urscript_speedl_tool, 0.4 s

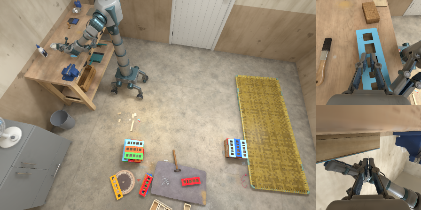R -960 1402 1356, -88 8 -47, 47 0 -88, 2. L -1010 1403 1437, 20 70 69, 96 0 -28, 10. Base. Camera 2316, 0 90 43, 100 0 0

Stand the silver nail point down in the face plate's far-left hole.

speedl(in_tool([0.002, -0.002, -0.001, 0.00, 0.00, 0.00]), a=5) # right
rq_move(245) # right
speedl(in_tool([0.000, 0.000, 0.000, 0.00, 0.00, 0.00]), a=5) # left
rq_move(228) # left
set_base([0.000, 0.000, 0.000])
